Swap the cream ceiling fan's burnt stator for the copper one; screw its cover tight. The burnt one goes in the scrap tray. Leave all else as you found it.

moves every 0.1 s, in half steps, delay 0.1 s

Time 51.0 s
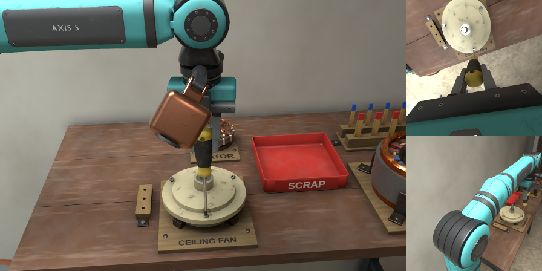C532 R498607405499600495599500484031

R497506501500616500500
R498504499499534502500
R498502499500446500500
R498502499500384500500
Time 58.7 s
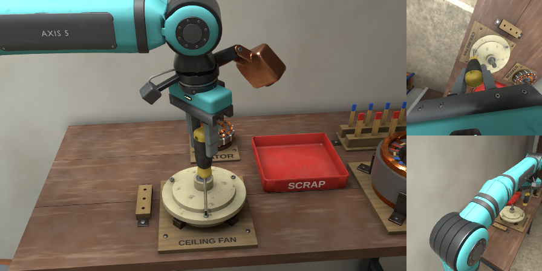C532 R498607405505600504426501567031

R497500498499348502500
R495500497499348502500
R495500497499348502500
R497500498499348502500
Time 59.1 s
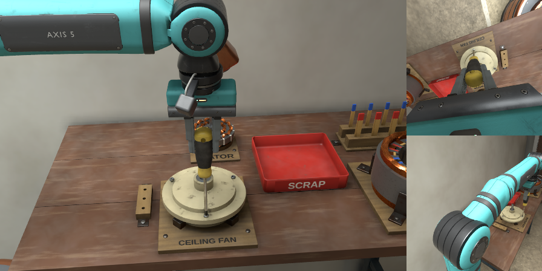C532 R498607405500600506400501492031

R497498498499360502500
R497496498498400503500
R497492498499458502500
R497492498499534502500
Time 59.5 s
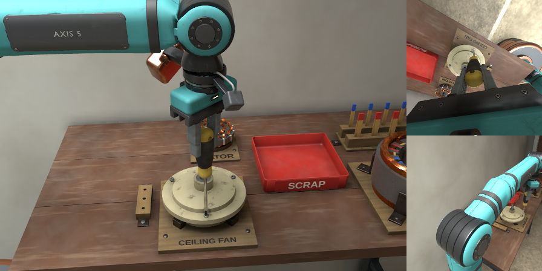C532 R498607405496600504432501426031

R497492498497592501500
R497494498497628501500
R498498499500644500500
R498498499500648500500
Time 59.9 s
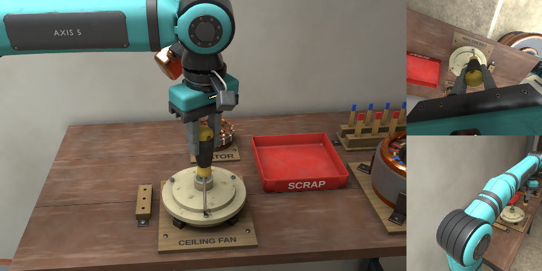C532 R498606405497600504413499450031

R498498499501650498500
R497498501500650500500
R497498501498650499500
R497498501500650500500
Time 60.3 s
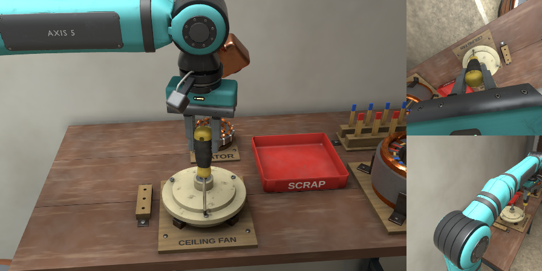C532 R498606405501600505404499529031

R497498501501650498500
R497498501501650498500
R497498501501650498500
R497498501500650500500
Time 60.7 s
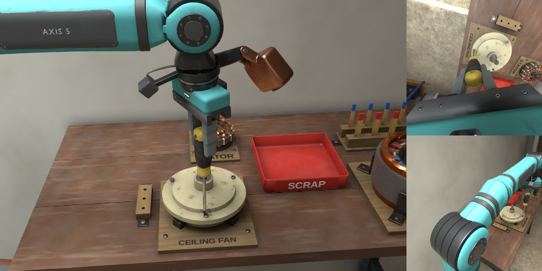C532 R498606405504600502455500590031

R497498501500650500500
R497498501500650500500
R497498501500650500500
R497498501500650500500
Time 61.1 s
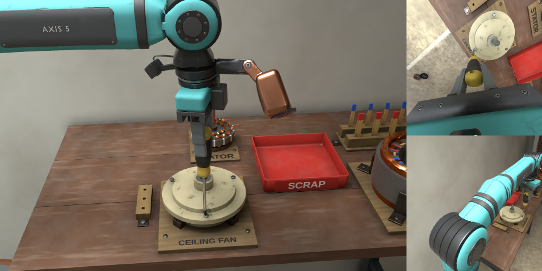C532 R498606405505600498535501594031

R497496501500650500500
R497496501500650500500
R496496500500650500500
R497496498500648500500
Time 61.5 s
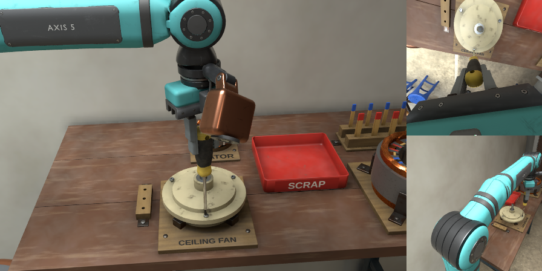C532 R498606405502600495592500539031

R497498498500648500500
R498502499499650502500
R497506501499636502500
R497504501499560502500
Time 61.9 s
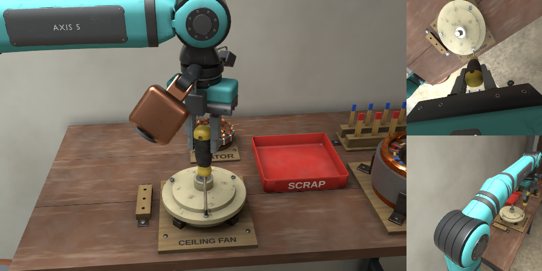C532 R498606405498600495592500460031

R498502499500470500500
R497500498500398500500
R498500499500364500500
R498500499500354500500
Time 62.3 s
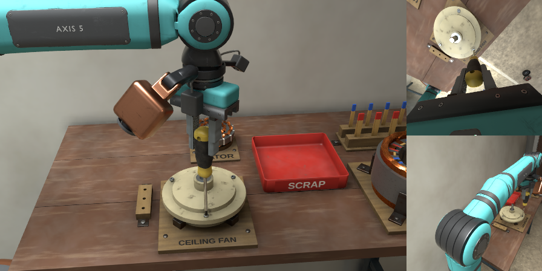C532 R498607405498600495587500451031

R498500499499350502500
R498500499500350500500
R497500501500348500500
R496500500500348500500
